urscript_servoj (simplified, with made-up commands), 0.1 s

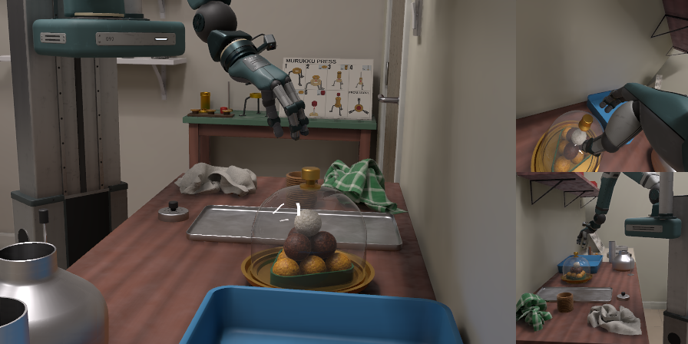R joints 3 46 113 -29 24, 654 -5 261, 26 23 -94, 91 -37 17, 69, tips 15 5 124, 21 89 125, 4 89 125. Torso joints 953. Camera 1352 -769 419, -69 69 -22, 70 71 1
servoj([0.0542, 0.8110, 1.9706, -0.5062, 0.4165])
rq_move(71)
set_thumb([0.015, 0.005, 0.124])
set_index([0.021, 0.089, 0.125])
set_middle([0.004, 0.089, 0.125])
set_torso([0.953])

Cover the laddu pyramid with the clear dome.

servoj([0.0501, 0.7776, 2.1161, -0.7037, 0.3016])
